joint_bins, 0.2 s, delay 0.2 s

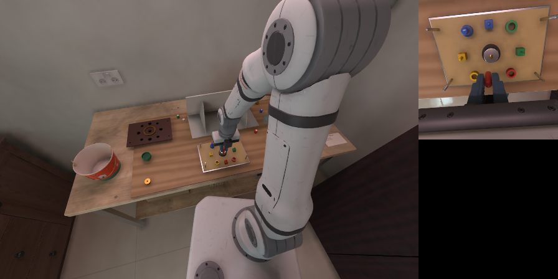R joints -20 17 136 1 27 1, 392 119 927, 0 1 -100, 31 -95 -1, 13. Torso joints 521. Base. Head 5 54. Camera -4 156 1543, 59 5 -81, 8 -100 0

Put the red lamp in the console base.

136 133 131 128 120 120 0 128 128 128 128 128 128
